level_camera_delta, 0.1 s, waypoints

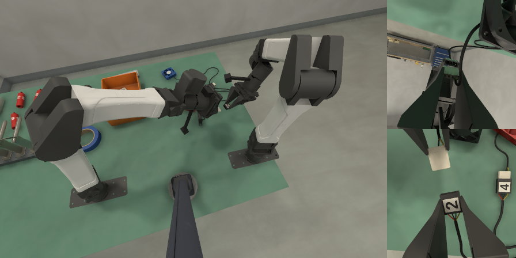R 145 543 408, -41 88 -24, -47 2 88, 23. L 82 529 371, 75 53 39, -48 4 88, 20. Camera 627, 0 88 48, 100 0 0

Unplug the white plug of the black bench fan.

R547530552525501473495 L474508491493498509495
